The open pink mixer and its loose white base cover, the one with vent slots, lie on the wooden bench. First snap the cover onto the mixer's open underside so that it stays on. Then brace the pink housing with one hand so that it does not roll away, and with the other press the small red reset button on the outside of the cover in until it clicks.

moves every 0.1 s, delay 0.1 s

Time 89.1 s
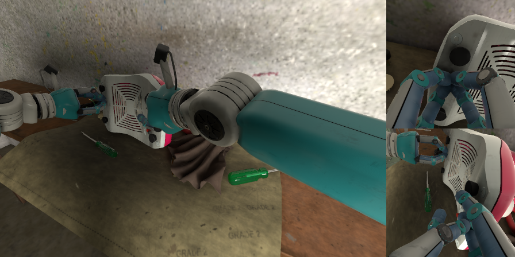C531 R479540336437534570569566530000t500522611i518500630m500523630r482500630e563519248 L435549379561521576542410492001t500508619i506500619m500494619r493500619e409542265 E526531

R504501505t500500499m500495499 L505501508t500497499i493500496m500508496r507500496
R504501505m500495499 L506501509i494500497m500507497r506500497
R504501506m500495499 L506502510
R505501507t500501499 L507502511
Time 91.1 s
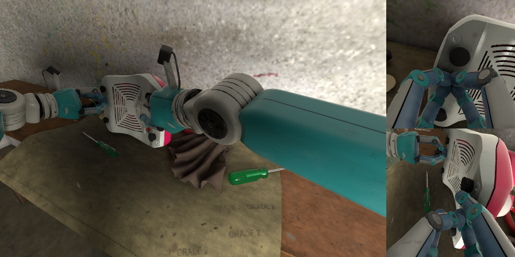C531 R480543341436534569568567530000t500513613i517500630m500516629r482500630e566520254 L435553383561521577542410492001t500508619i506500619m500493619r493500619e411545270 E526531

Lt500495498i490500494m500511494r510500494
Rt500504496m500489496
Ri503500501 L514502516i490500495r510500495
Rm500489498 L515502516i489500494r510500494
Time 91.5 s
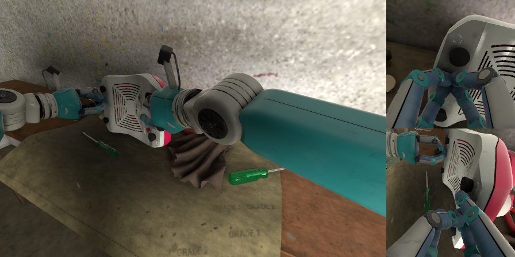C531 R480543341436534569568567530000t500513613i516500631m500515629r482500630e565520254 L435553383561521577542410492001t500507618i506500619m500493619r494500619e411545270 E526531

L516502516t500493497i487500492m500514492r513500492
Rt500504495m500490498 L517502516t500492496i486500491m500515491r514500491
Rt500506493m500491497 L518502516i485500491m500516491r515500491
Ri505500501m500494498 L518502515t500491496i484500490m500517490r515500490
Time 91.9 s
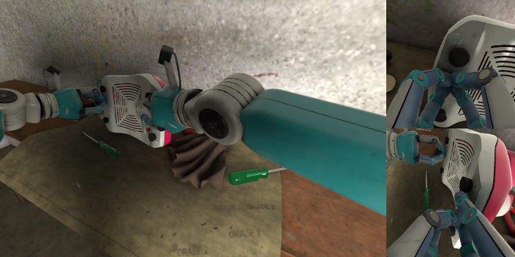C531 R481543341436534569568566530000t500511614i515500630m500516630r482500630e566520254 L436553383560521577542410492000t500507618i506500618m500493618r494500618e412545270 E526531

R505501507t500506493 L519502515499501500500t500490495i483500489m500518489r517500489
hold
Rt500505495i506500501 Lm500519488
Rt500505495m500496499
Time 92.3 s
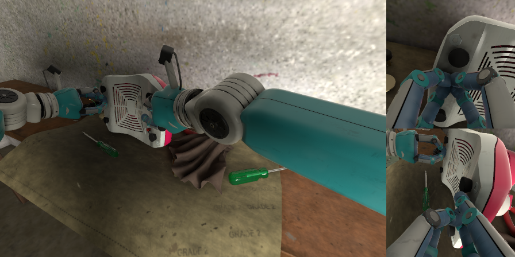C531 R481543341436534569569566530000t500511613i515500630m500515630r482500630e566520254 L436553383560522577542410493000t500507618i505500618m500493618r494500618e412545270 E526531

Ri507500501
R503501506 L516502513
R502500504m500497499 L513502511
R500500503i508500500 L511501508
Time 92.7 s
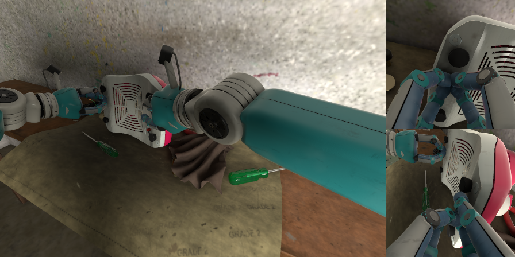C531 R481543341437534569569566530000t500511613i515500630m500516630r482500630e566521253 L436552383560522577542410493000t500507618i505500618m500493618r494500618e411545269 E526531

R499499502i509500500m500497499 L509501505m500518489
R498499500m500498499 L506501503i484500489r516500489
R497499499 L504500500t500492496i485500490m500517490r515500490
R497498499i508500499m500501500 L502500498t500493497i487500492m500515492r513500492
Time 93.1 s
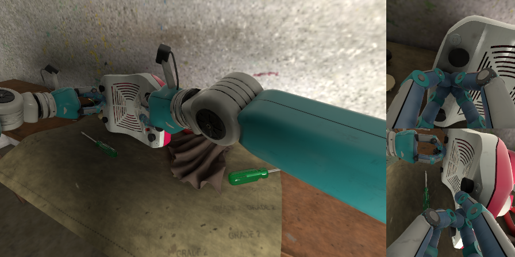C531 R479540337437535570569566529000t500512612i517500630m500517630r482500630e563518248 L435549379561522576542410492000t500507618i505500619m500494619r494500619e409542265 E526531

R497497498t500504496i508500500m500506502 L500500497t500494497i488500493m500513492r511500493
R497497498t500505496i508500501m500507502 L498499496t500496498i491500495m500510494r509500495
R498498498i506500501m500506501 L496498496t500497498i492500495m500509495r508500495
Ri504500502m500504501 L494497495t500501500i497500498m500503498r503500498
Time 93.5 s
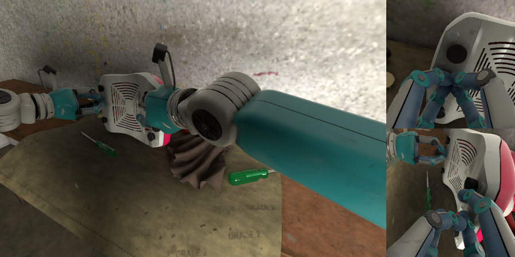C532 R478540336437534570569566529000t500515609i521500629m500524632r482500630e562519247 L434549377561522576542410492000t500507620i506500620m500494620r494500620e408542264 E526531

L492495495500501500500t500509503i508500502m500492502r492500502
Rm500502500 L492489496t500514503i515500503m500485503r485500503
Ri502500501 L494484497t500513503i515500503m500486503r485500503
Ri502500501m500501500 L497482499
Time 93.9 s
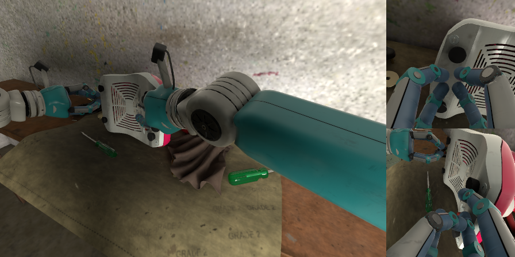C532 R478539335437534570569566529000t500516609i522500630m500526632r482500630e562519247 L431546375562522575542410492019t500517622i514500622m500485622r485500622e406542262 E526531

Ri498500501m500501500 L499482502m500495501
Rm500502500 L500486503
L500492502
Ri495500499 L501495501
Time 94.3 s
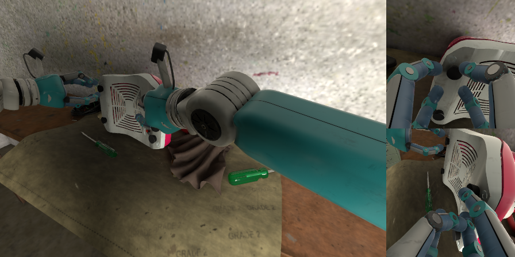C532 R478539336437534570569566529000t500516609i522500631m500526632r482500630e562519247 L431540376562522575542410492031t500523623i522500623m500478623r477500623e404540263 E526531

Ri498500500
Ri497500500
hold
hold
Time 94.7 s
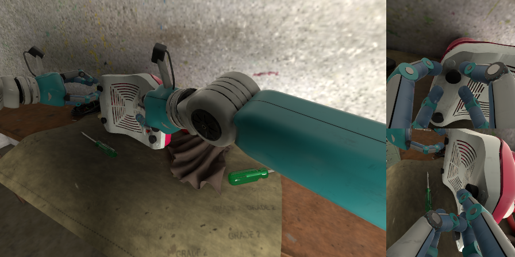C532 R478540336437534570569566529000t500516609i519500631m500526632r482500630e562519247 L431539376562522575542410492031t500523623i522500623m500478623r477500623e403540264 E526531

Rt500502497i500500499m500501500
R500499500t500499500i499500499
R500500500t500501499m500499500
Rt500500499
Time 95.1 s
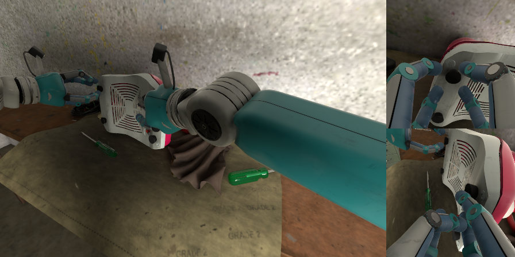C532 R478540336437534570569566529000t500515610i517500630m500525632r482500630e562519247 L431539376562522575542410492031t500523623i522500623m500478623r477500623e404540264 E526531

Rt500502498m500499500
Rt500502498m500499500
Rm500498499
Rt500502498m500497499 L501500500
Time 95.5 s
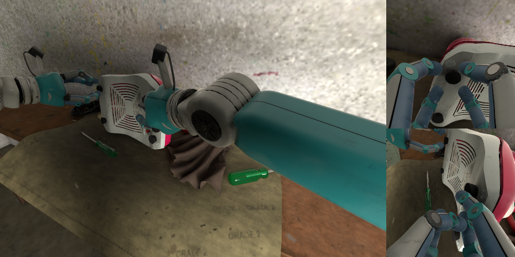C532 R478540336437534570569566529000t500516609i517500630m500525632r482500630e562519247 L431539376562522575542410492031t500523623i522500623m500478623r477500623e404540264 E526531

Ri499500500m500499500 L505501501
Rt500502499m500501500 L507502503
Ri500500501m500502500 L506501504
Rm500499500 L505500504t500494500i495500500m500505500r505500500
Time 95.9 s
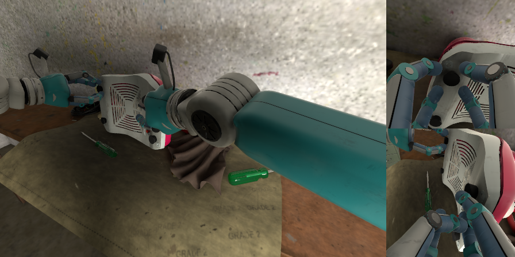C532 R478540336437534570569566529000t500516609i517500630m500525632r482500630e562519247 L433540378562522575542410492031t500523623i522500623m500478623r477500623e405540265 E526531

Rm500498500 L504499504
Ri500500499m500499500 L503499503i495500500m500506500r505500500
Rt500501498i502500500m500498500 L502498502t500494500i495500500m500506500r505500500
Ri501500500 L502498502t500495500i499500500m500506500r505500500
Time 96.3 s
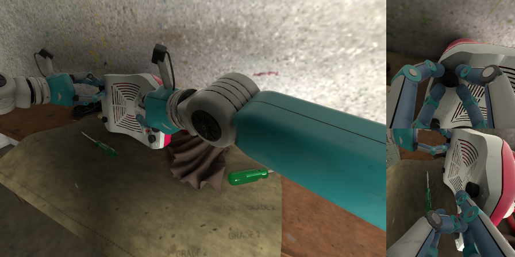C532 R478540336437534570569566529000t500517609i517500630m500525632r482500630e562519247 L435541379562522576542410492020t500517624i519500624m500483624r482500623e406540266 E526531

Rt500501498i501500500m500497500 Lt500499500m500506500r505500500
R500499500t500501499m500499500 Li500500499m500501499r505500500
L503499502t500492496i490500496m500511495r509500496
Lt500478487i472500483m500527482r526500482
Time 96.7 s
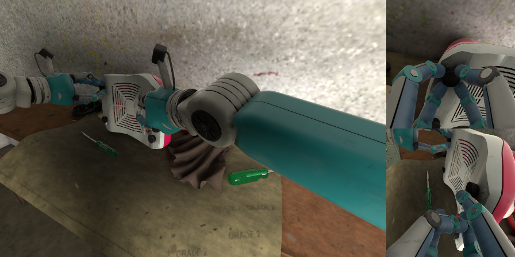C532 R478540336437534570569566529000t500516608i518500630m500525632r482500630e562519247 L435540379562523576542410492018t500516624i518500623m500485624r485500624e406540266 E526531

Lt500469477i461500467m500540465r538500465
Lt500467474i459500462m500542459r540500460
Rm500498500 Lm500541460r539500461
Rm500497500 Lt500469475m500541461r538500462
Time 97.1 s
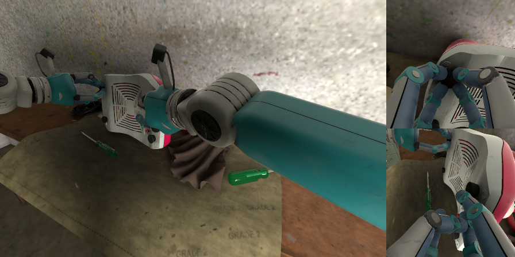C532 R478540336437534570569566529000t500517608i518500630m500525632r482500630e562519247 L435540379562522575542410492013t500513622i515500622m500486622r488500622e406540267 E526531

Rm500496499 Lt500470476
Rm500495499
Rm500498500
Rm500499500
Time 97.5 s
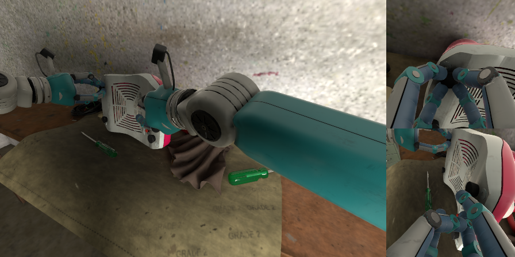C532 R478540336437534570569566529000t500516609i518500630m500524632r482500630e562519247 L435540380562522576542410492013t500513622i515500622m500486622r488500622e406540267 E526531

Rm500501500 L502499502
L504500503
L506500505
Rt500501499m500499500 L507501506
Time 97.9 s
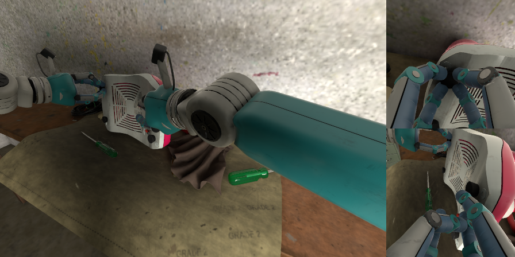C532 R478540336437534570569566530000t500516609i518500630m500526632r482500630e562519247 L435540380561522576542410492013t500513622i515500622m500486622r488500622e406540267 E526531

Rt500501498m500499500 L509502508
Rt500501499m500499500 L511502509
Rt500501499m500499500 L512502510
Rm500499500 L514503511
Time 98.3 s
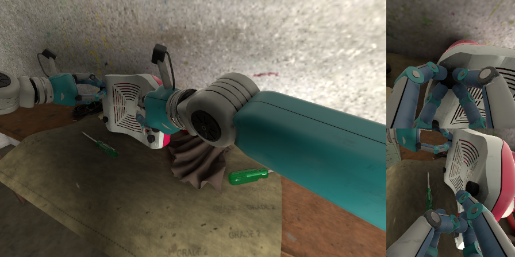C531 R479543339437534569569566530000t500516608i518500630m500526632r482500630e564522251 L436544383560522577542410493013t500512622i515500622m500486622r488500622e408544271 E526531

L515503511
Rm500499500 L516504512
L517504512
L518504513
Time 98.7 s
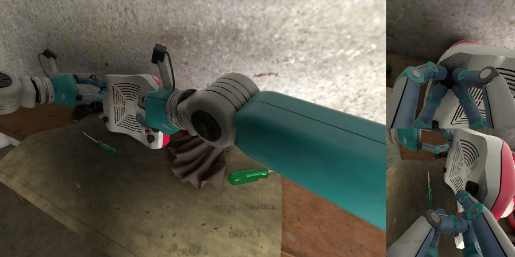C531 R479543339437534569569566530000t500516608i518500630m500526632r482500630e564522252 L436544384560522577543410492013t500512622i515500622m500486622r488500622e409544271 E526531

hold
hold
Rt500502498
R503500500t500502499m500498500 L517504512
